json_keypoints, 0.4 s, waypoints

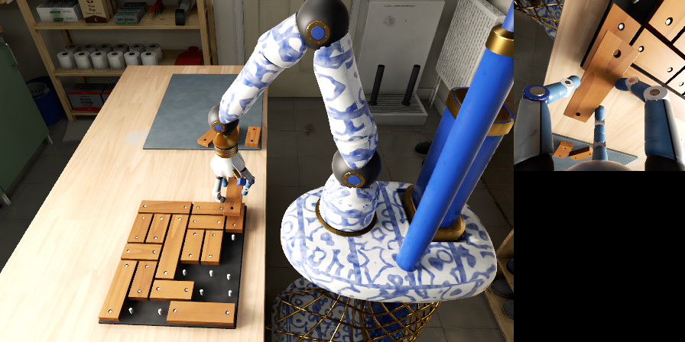R 374 -90 65, 0 -1 -100, 100 -3 0, 56, tips 0 -40 147, 29 18 146, -30 18 146. Base. Camera 273 640 822, 2 -73 -68, -100 -2 -1
{"arm": {"points": [373.4, -88.8, 184.7, 335.3, -89.0, 64.7, 411.7, -91.3, 64.8], "thumb": [0.0, -40.0, 146.7], "index": [29.2, 17.8, 146.2], "middle": [-29.6, 17.9, 146.3]}, "base": [0.0, 0.0, 0.000]}

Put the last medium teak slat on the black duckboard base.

{"arm": {"points": [374.7, 36.9, 184.8, 343.8, 37.5, 64.8, 405.3, 35.7, 64.8], "thumb": [0.0, -32.8, 145.4], "index": [28.2, 13.3, 145.2], "middle": [-28.7, 13.2, 145.3]}, "base": [0.1, 0.1, 0.000]}
